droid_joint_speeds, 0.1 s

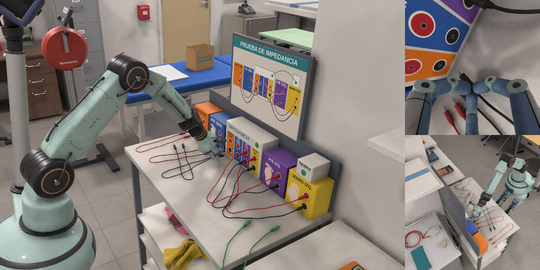R joints -13 37 95 130 -11 58, 639 130 891, 56 2 -83, -83 -2 -56, 5, tips 0 -12 131, 9 4 133, -9 4 133. Torso joints 258. Camera -59 -963 1677, 44 77 -47, 87 -49 1

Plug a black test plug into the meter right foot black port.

[0.00, 0.00, 0.00, 0.00, 0.00, 0.00, 1.00, 0.000, 0.000, 0.000, -0.009, -0.011, 0.000, 0.000, 0.000, 0.000, 0.000]
